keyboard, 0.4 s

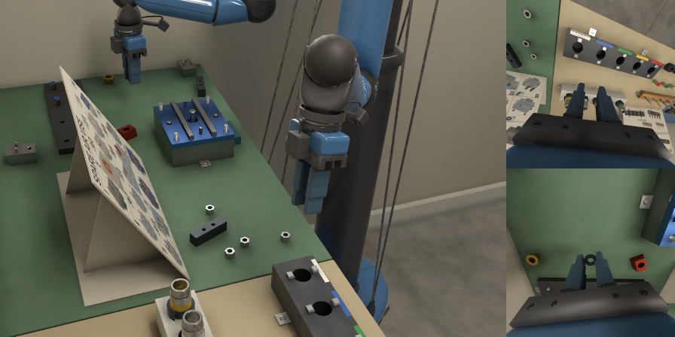R -282 761 1474, -1 100 0, 53 1 -84, 21. L 109 608 777, -9 96 -25, 48 -18 -86, 24. Base. Camera 1711, 2 58 82, 100 -4 0

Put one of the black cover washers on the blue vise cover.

R> d82 r13 s32 x11 L> x1
